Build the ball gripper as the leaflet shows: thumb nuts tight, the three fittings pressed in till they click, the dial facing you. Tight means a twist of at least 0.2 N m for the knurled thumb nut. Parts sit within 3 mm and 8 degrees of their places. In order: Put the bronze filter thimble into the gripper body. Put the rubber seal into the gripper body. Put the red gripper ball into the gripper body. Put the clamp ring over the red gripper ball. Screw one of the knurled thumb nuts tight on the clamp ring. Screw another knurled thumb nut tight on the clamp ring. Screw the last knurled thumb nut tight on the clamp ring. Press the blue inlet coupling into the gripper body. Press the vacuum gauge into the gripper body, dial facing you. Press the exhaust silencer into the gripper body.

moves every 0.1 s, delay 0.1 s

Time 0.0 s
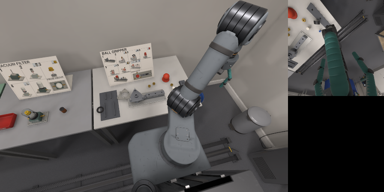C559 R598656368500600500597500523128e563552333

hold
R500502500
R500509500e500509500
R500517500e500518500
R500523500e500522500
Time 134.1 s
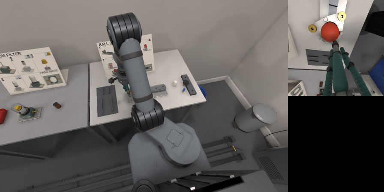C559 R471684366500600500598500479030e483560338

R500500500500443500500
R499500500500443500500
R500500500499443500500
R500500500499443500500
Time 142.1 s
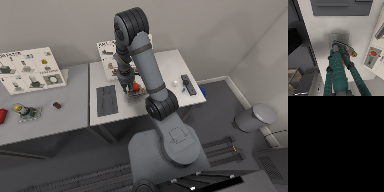C559 R471685366500600500408500539030e488560343

R499505500500452500500
R500503500500469500500
R501501500500484500484
R500500500
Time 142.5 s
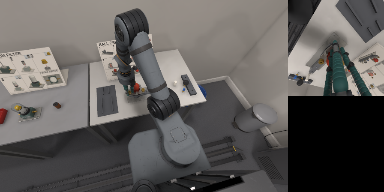C559 R471687366500600500402500480030e488561344

hold
hold
hold
hold
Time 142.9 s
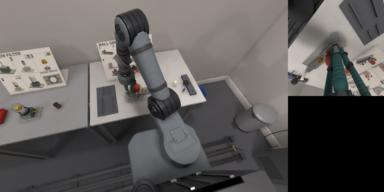C559 R471687366500600500403500477024e488561345

hold
hold
R499499501500513500500
R499499500500537500500
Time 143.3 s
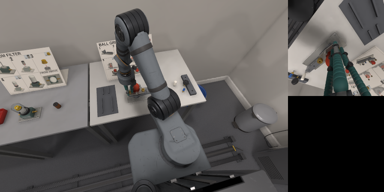C559 R471687366500600500402500480023e488561345

R499499500501553501500
R499499500500558501500
R499499500500559500500
R499499500500560500500
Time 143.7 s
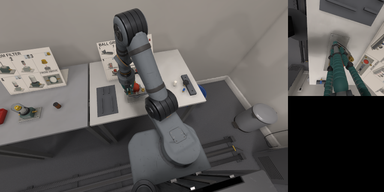C559 R471687366500600500416500554023e486561344

R499499500500560501500
R499499500500559501500
R499499500500559501500
R500499500500560501500
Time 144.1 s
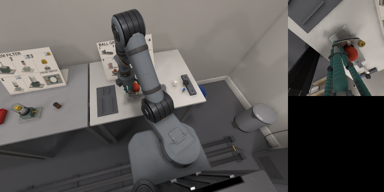C559 R471687366500600500501500600023e485561343

R500499500500560501500
R500500500500559500500
R499500500500559500500
R500500500500559501500
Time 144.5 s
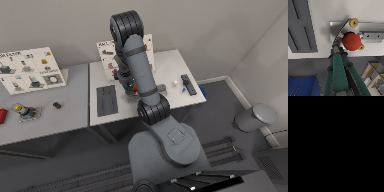C559 R471687366500600500579500561023e484562342

R500500500500559501500
R500500500500559500500
R500500500500559500500
R500500500500558500500
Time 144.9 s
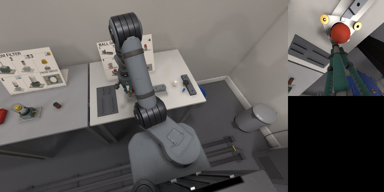C559 R471687366500600500599500487023e483562340

R500500500500558500500e497503491
R500500500501559500500
R500500500501559500500
R500500500500559500500
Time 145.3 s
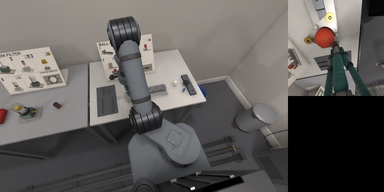C559 R472687367500600500552500415023e482563337

R500500500500559500500
R500500500500558500500
R500500500500545500500
R500500500501522500500
